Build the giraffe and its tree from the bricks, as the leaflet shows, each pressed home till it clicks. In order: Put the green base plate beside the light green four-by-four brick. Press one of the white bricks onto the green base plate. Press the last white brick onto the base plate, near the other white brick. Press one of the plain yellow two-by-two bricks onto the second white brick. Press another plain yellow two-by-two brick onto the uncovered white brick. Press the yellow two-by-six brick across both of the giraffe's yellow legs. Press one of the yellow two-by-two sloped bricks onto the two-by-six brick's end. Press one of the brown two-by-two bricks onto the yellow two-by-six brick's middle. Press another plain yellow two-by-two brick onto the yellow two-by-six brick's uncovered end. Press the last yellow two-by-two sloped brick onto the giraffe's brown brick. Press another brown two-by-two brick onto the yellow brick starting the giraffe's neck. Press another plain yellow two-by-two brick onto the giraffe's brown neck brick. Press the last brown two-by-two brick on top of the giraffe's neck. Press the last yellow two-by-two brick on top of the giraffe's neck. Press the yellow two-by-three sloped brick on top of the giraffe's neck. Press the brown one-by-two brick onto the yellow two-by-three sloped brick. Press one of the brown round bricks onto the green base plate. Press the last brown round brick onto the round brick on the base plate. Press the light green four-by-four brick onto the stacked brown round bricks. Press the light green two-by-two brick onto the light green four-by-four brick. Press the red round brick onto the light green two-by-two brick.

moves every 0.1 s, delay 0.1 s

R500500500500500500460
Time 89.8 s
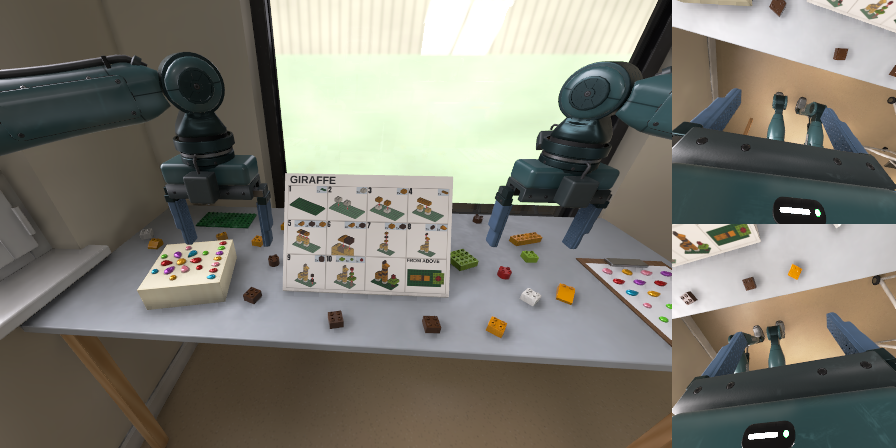C531 R577563338500600499600500496110e617520275 L460560337499600500600501495110e400516293

R500488500500500500460
R500469500500500500460
R499456500500500500460
R500456499500500500468
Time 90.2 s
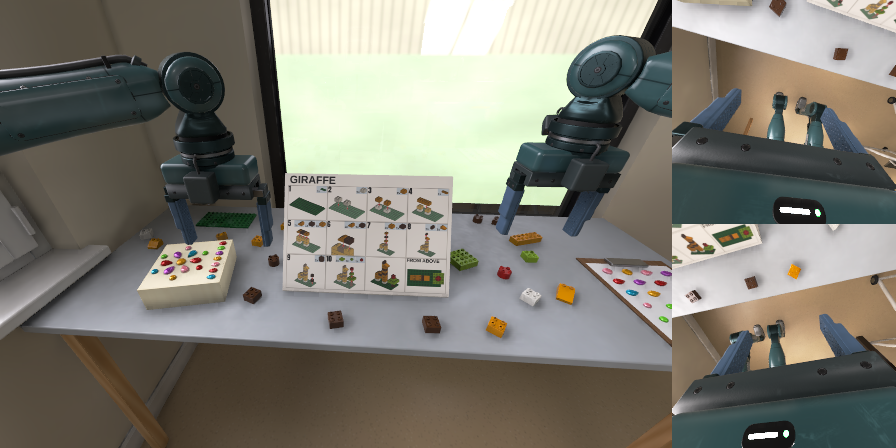C531 R577555338500600499600500496088e616518275 L460560337499600500600501495110e400516293

R500468499
R500486499
hold
hold
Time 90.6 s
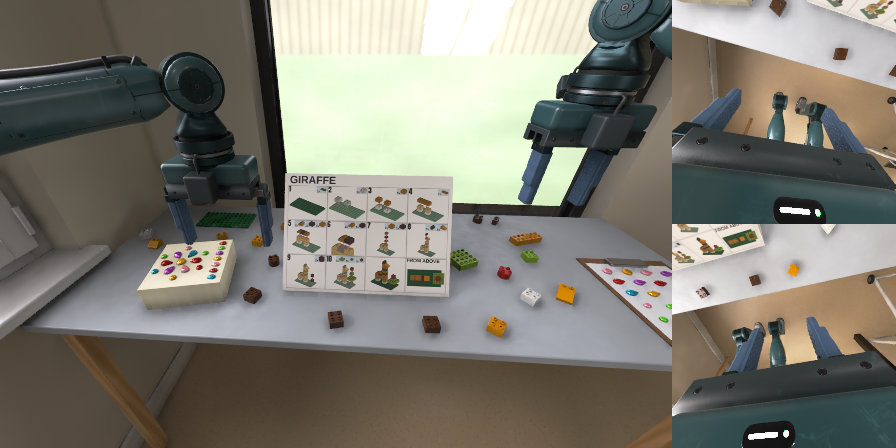C531 R577544338500600499600500496060e613513276 L460560337499600500600501495110e400516293

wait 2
B501500500
B505503500
B514507499
B524512499
B534516499
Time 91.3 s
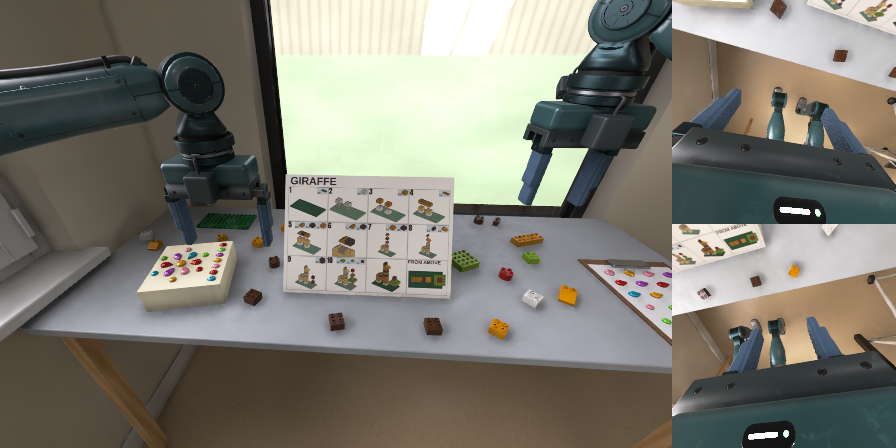C531 R577544338500600500600500496060e613513277 L460560337499600500600501495110e399516294

B542521499
B550524498
B555527498
B559529497
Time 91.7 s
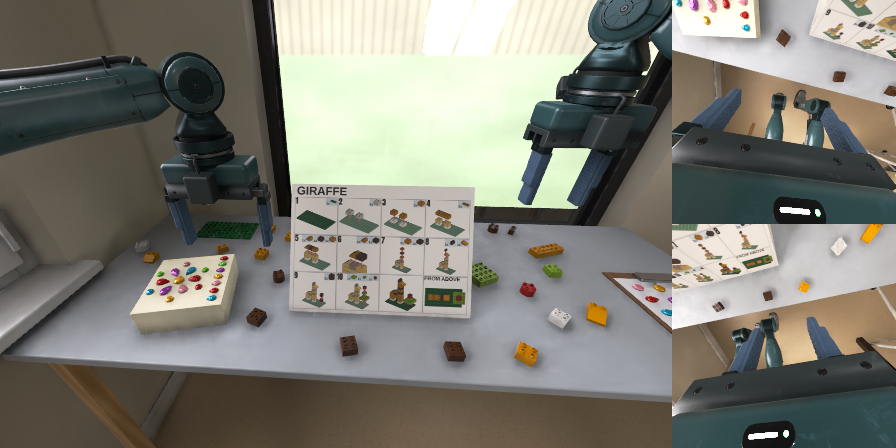C531 R577544338500600500600500496060e613513276 L460560337499600500600501495110e400516293

B561530497
B563530497
B563531498
B561530498
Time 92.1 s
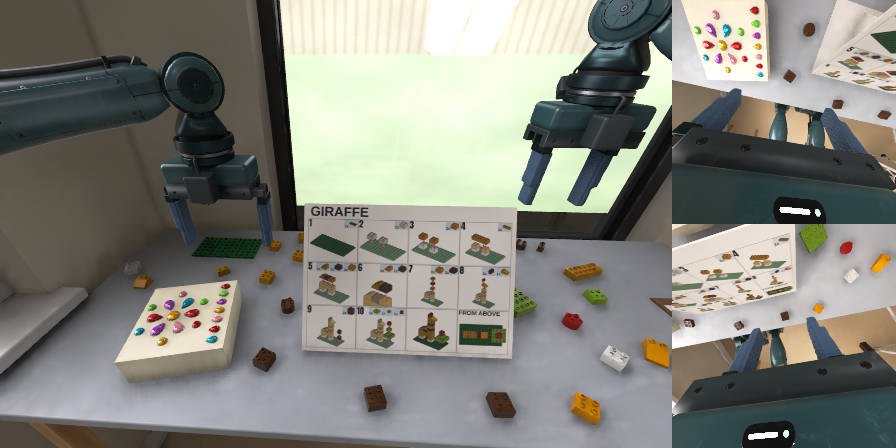C531 R577544338500600499600500496060e613513276 L460560337499600500600501495110e400516293

B556528498
B551525498
R501500500 B545522498
B537518499
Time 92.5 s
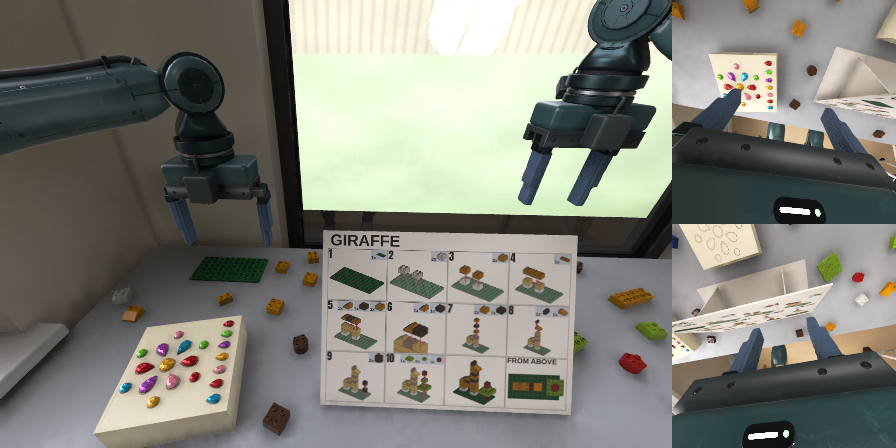C531 R577544338500600499600500496060e613513276 L460560337499600500600501495110e400516293

B528513499
B519509499
B510505499
hold
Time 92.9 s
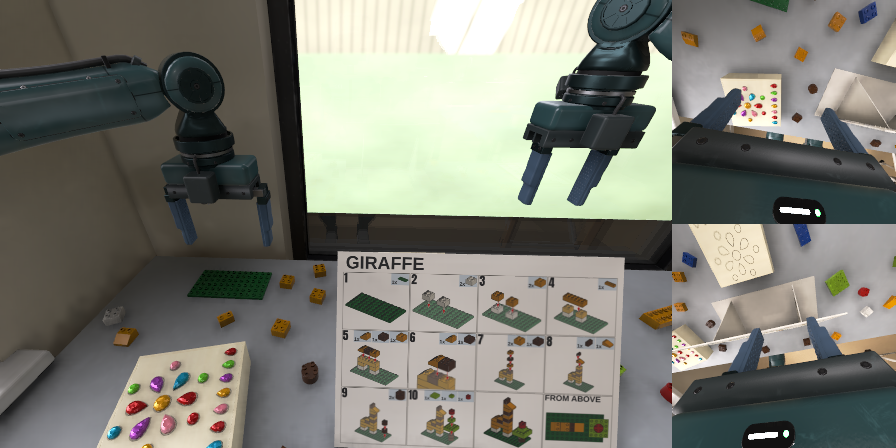C531 R577544338500600499600500496060e613513276 L460561337499600499600501495110e400516293

hold
hold
hold
hold
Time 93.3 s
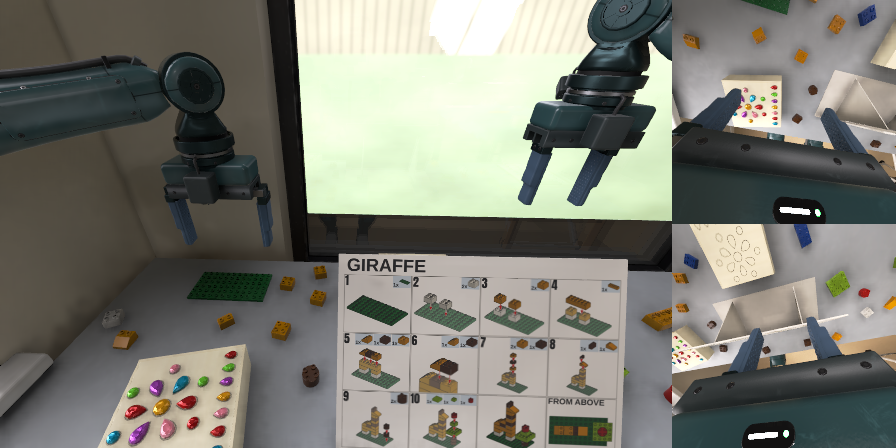C531 R577544338500600499600500496060e613513276 L460560337499600500600501495110e400516293

hold
L495511510501490500500
L489523522503479500500
L482535533504468501500
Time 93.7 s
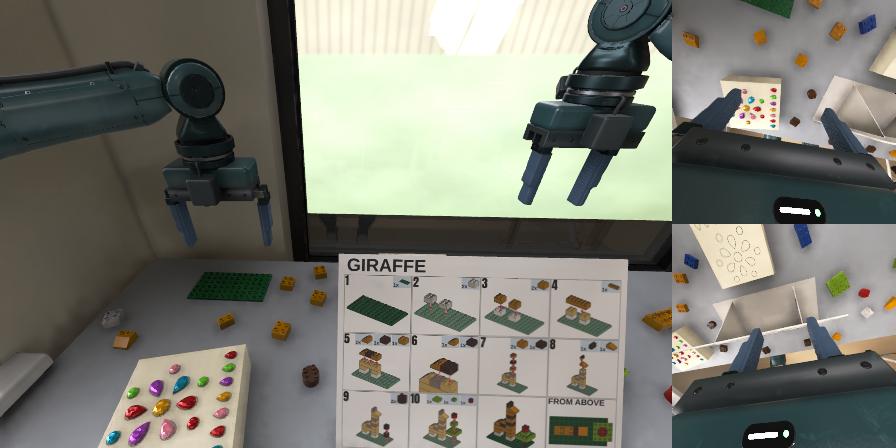C531 R577544338500600499600500496060e613513276 L459563339499600501600501504110e400517293

L479542540505461501500
L477545542505458502500e508514511
L475547544505456503500e513513513
L475547544505456504500
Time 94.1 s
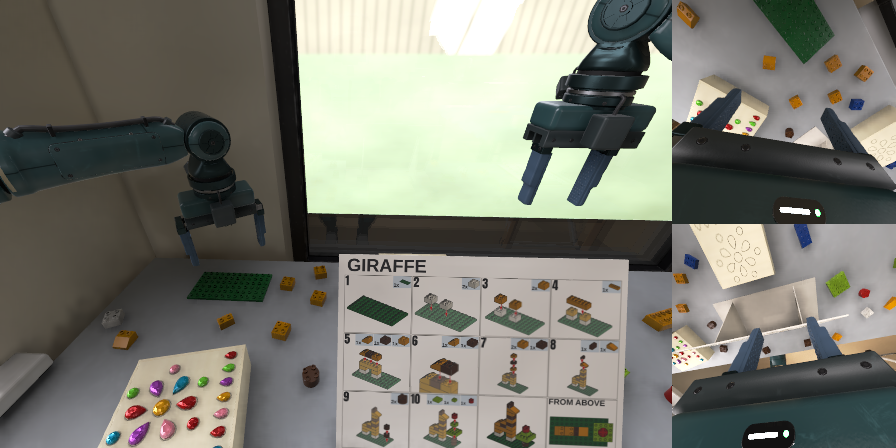C531 R577544338500600499600500496060e613513276 L450581356495600506582501557110e401523296

L476547543505456505500
L476546542504457506500
L477544539503460506500
L482538530502468504500
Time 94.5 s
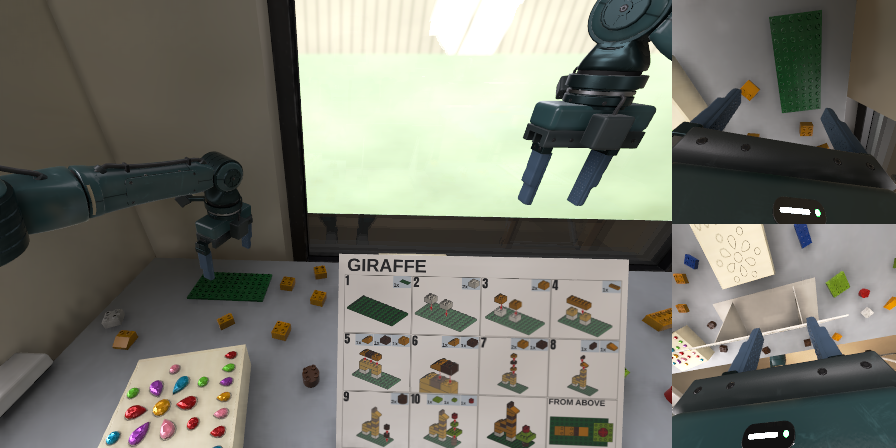C531 R577544338500600499600500496060e613513276 L440600374484599505533501595110e412532305

L488530521501477503500
L494517511501488502500
L499506504501496501500
hold
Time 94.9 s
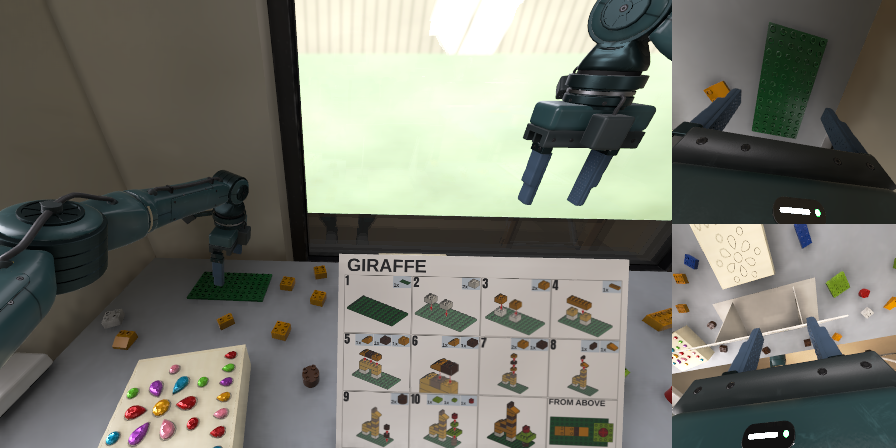C531 R577544338500600499600500496060e613513276 L436610381479598501505500600110e425543310

hold
hold
hold
L500515500500501500500
L499530501
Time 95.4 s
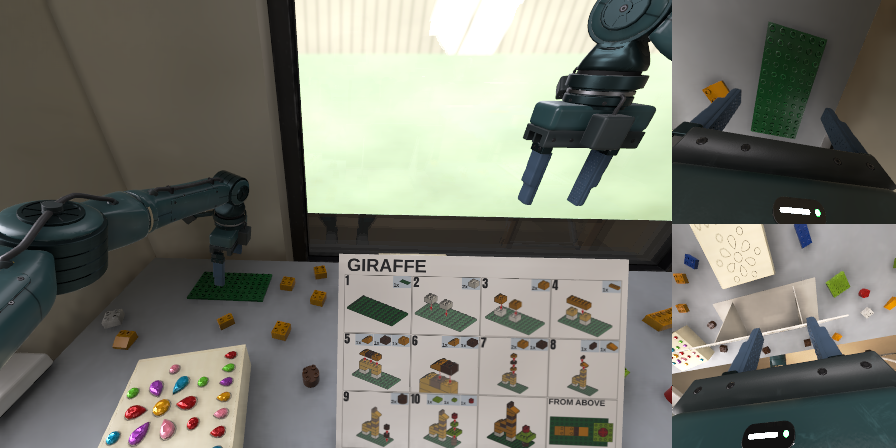C531 R577544338500600499600500496060e613513276 L436610382479598501505500600110e425543310

L498533501500501500500
L497525501500501500500
L497520501
L497518501
